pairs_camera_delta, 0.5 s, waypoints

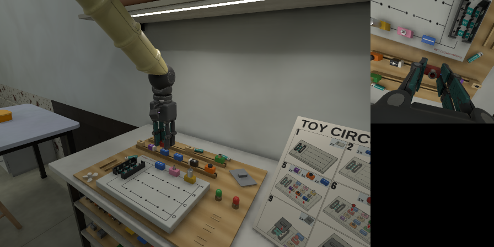R -75 64 706, 0 93 36, -82 -20 53, 33. Camera 1213, 1 -94 -35

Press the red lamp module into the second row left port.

position x=-34 y=+48 z=-85 rotation rx=-0.6 ry=-0.1 rz=+0.2 grip=-9
